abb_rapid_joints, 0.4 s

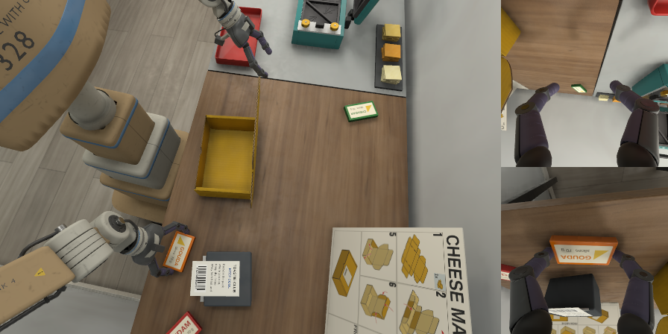R joints 75 51 -114 110 -45 -37 52, 376 -323 18, 34 -2 -94, 7 100 0, 91, tips 0 -55 147, 0 52 148. L joints 65 45 -81 111 -57 -51 54, 482 246 125, 63 -5 -78, -9 99 -14, 80, tips 0 49 146, 0 -48 147. Torso joints 564. Base. Camera 584 -284 724, -10 32 -94, 97 25 -2
T_ROB_R: MoveAbsJ [75.1,50.9,-114.1,109.8,-45.2,-37.3,52.5], vmax, fine, tool0;
T_ROB_R: g_MoveTo 90.6;
T_ROB_R: Set_thumb [0.0,-55.4,146.7];
T_ROB_R: Set_index [0.0,51.8,147.6];
T_ROB_L: MoveAbsJ [65.3,45.0,-81.3,111.2,-57.5,-50.9,54.2], vmax, fine, tool0;
T_ROB_L: g_MoveTo 80.3;
T_ROB_L: Set_thumb [0.0,48.6,146.0];
T_ROB_L: Set_index [0.0,-48.3,146.8];
Set_torso [563.9];
Set_base [0.0,0.0,0.0];

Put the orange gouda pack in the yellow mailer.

T_ROB_R: MoveAbsJ [78.6,52.1,-112.5,113.9,-51.3,-36.4,56.9], vmax, fine, tool0;
T_ROB_R: g_MoveTo 74.9;
T_ROB_R: Set_thumb [0.0,-44.5,146.7];
T_ROB_R: Set_index [0.0,39.2,147.5];
T_ROB_L: g_MoveTo 80.0;
T_ROB_L: Set_thumb [0.0,48.1,146.2];
T_ROB_L: Set_index [0.0,-48.6,146.2];
